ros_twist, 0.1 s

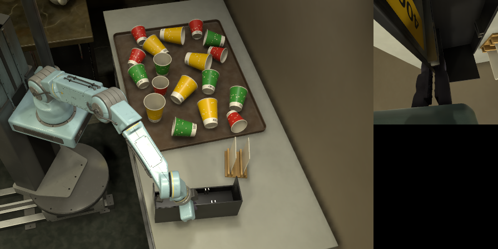R 742 -273 953, 42 18 -89, -40 91 0, 5. Base. Camera 831 -904 2335, -12 56 -82, 96 29 5

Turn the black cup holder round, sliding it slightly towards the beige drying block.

twist: {linear: {x: 0.024, y: 0.014, z: 0.000}, angular: {x: 0.00, y: 0.00, z: 0.52}}
gripper: {position: 0.000}
cmd_vel: {linear: {x: 0.000, y: 0.000}, angular: {z: 0.00}}
